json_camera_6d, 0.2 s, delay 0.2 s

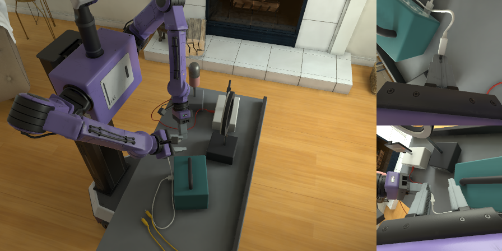R -30 70 1157, 62 3 79, 27 93 -25, 36. L -21 46 1305, 8 94 34, -37 -29 88, 3. Base. Camera 1140, -2 -66 -75
{"right": {"position": [-0.030, 0.070, 1.157], "rotation": [0.739, -0.369, -0.564, 0.273, 0.929, -0.251], "gripper": 0.036}, "left": {"position": [-0.021, 0.046, 1.305], "rotation": [-0.924, 0.200, -0.326, -0.374, -0.288, 0.882], "gripper": 0.003}, "base": [0.000, 0.000, 0.000]}

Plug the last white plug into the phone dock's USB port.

{"right": {"position": [-0.032, 0.068, 1.157], "rotation": [0.738, -0.371, -0.564, 0.273, 0.928, -0.252], "gripper": 0.036}, "left": {"position": [-0.022, 0.045, 1.305], "rotation": [-0.924, 0.200, -0.326, -0.373, -0.286, 0.883], "gripper": 0.000}, "base": [0.029, 0.002, 0.126]}
